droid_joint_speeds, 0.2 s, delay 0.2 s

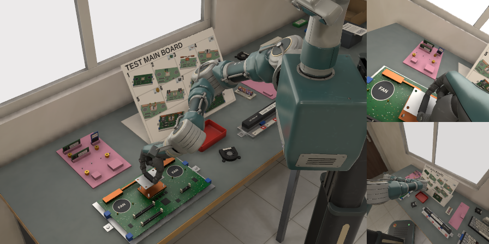R joints 46 38 -77 126 15 -108 123, 444 -85 879, 16 15 -98, 70 -72 1, 22, tips 16 22 124, 16 73 126, 6 45 63, -10 43 56, -22 42 51. Torso joints 733. Base. Camera 312 808 1802, 3 -78 -63, -100 -3 0

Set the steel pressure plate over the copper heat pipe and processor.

[-0.01, 0.00, -0.01, -0.01, -0.01, 0.01, 0.00, 0.93, 0.000, 0.000, 0.000, 0.000, 0.000, 0.000, 0.000, 0.000, 0.000, 0.000, 0.000, 0.000, 0.000, 0.000, 0.000, 0.000, 0.000, 0.000, 0.00]
